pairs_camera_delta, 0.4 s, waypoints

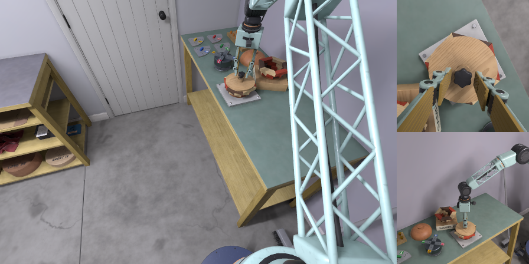R 254 -349 1088, 1 62 78, -94 -26 22, 50. Base. Camera 795, 0 -62 -79

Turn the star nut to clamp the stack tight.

position x=+0 y=+0 z=+0 rotation rx=+0.0 ry=-1.8 rz=-2.2 grip=-46 | base forward=+0 left=+0 turn_left=+0.0
